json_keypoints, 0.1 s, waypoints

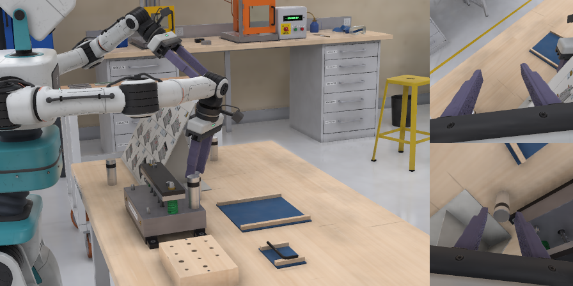R 506 -44 84, -21 15 -97, -58 -81 0, 50. L 556 192 322, 67 -37 -64, -48 -88 0, 72. Base. Camera 307 -1744 636, 14 95 -27, 99 -16 -3
{"right": {"points": [531.3, -62.4, 199.5, 526.8, -15.7, 83.5, 485.9, -73.1, 83.5]}, "left": {"points": [474.9, 236.6, 398.3, 533.8, 152.1, 321.6, 577.7, 232.5, 321.4]}, "base": [0.0, 0.0, 0.000]}

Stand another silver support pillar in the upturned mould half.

{"right": {"points": [532.5, -61.8, 196.0, 527.3, -15.7, 79.9, 486.3, -73.0, 80.4]}, "left": {"points": [475.7, 237.0, 399.1, 533.3, 152.2, 321.7, 578.0, 232.2, 321.7]}, "base": [0.0, 0.1, 0.000]}
